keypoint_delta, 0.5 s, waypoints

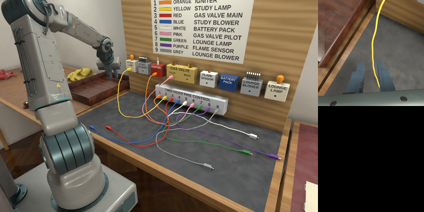R -258 329 1017, 2 85 52, 100 -1 -2, 22. Base. Camera 528, -1 46 89, 100 3 0

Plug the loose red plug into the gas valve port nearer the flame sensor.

R530575369445509444432509491 B500500500
